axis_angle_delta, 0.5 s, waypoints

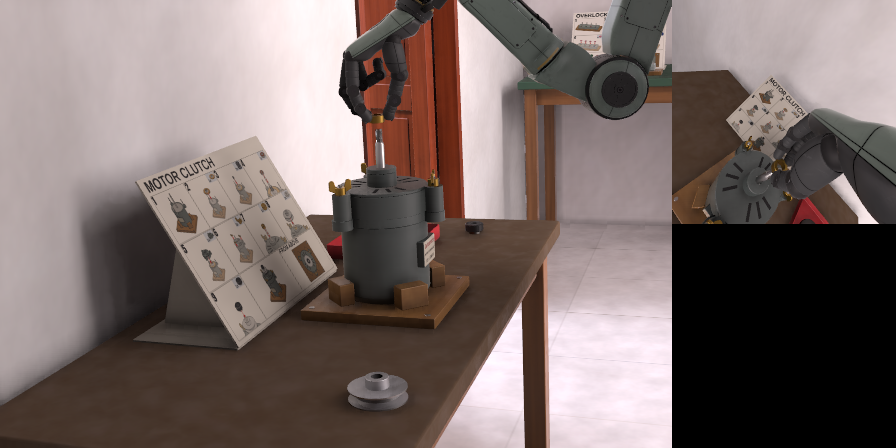R 477 328 332, 0 -1 -100, 83 56 -1, 17, tips 19 37 149, 31 72 150, 9 73 150, -14 51 67. Camera -480 1599 539, 62 -75 -24, -78 -63 -7

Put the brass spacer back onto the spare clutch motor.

position: 0.0 0.0 -0.7; rotation: 0.64 -0.51 0.57 0.6; gripper: 0.2; thumb: 0.3 1.5 -0.4; index: -0.1 -0.8 -0.3; middle: -0.1 -0.6 -0.2; ring: 0.0 -0.1 0.1
